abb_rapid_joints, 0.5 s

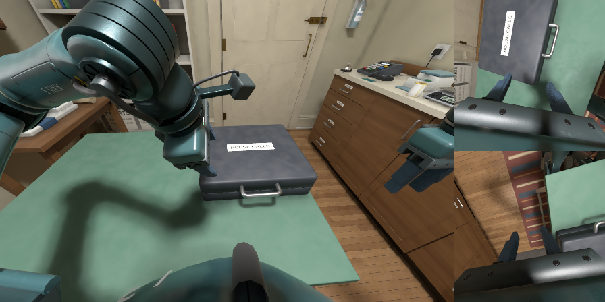R joints 105 77 -80 123 -73 108 -141, 335 -326 168, -1 1 -100, -16 99 1, 44. L joints 103 33 -68 133 -89 99 16, 342 64 213, 43 -17 -89, -90 -14 -41, 70. Torso joints 258. Base. Head 6 40. Camera 114 8 416, 76 7 -65, 10 -100 0
T_ROB_R: MoveAbsJ [104.5,77.3,-80.3,122.9,-73.2,107.9,-140.8], vmax, fine, tool0;
T_ROB_R: g_MoveTo 44.2;
T_ROB_L: MoveAbsJ [102.7,33.4,-67.6,133.0,-89.3,98.8,15.9], vmax, fine, tool0;
T_ROB_L: g_MoveTo 70.0;
Set_torso [258.2];
Set_base [0.0,0.0,0.0];
Set_head [5.6,40.2];

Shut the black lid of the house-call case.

Stop;
